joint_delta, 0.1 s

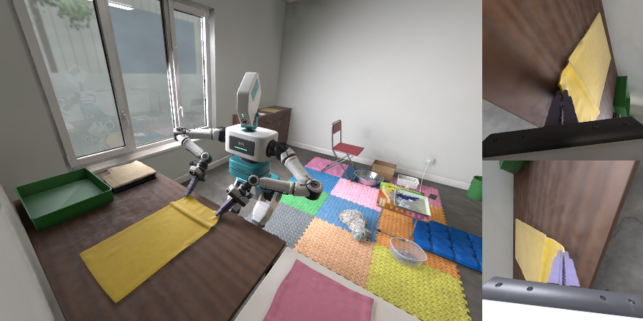R joints 96 42 -114 132 -151 73 11, 497 -124 782, 74 11 -67, -67 -5 -74, 3. L joints 53 60 -65 129 -138 55 128, 502 140 782, 63 -39 -67, 54 -40 74, 5. Torso joints 208. Base. Camera 1106 737 1478, -72 -55 -41, -62 79 3

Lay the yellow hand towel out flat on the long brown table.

R510498491505512497507498 L496503499509497506505501 T502 B500500500
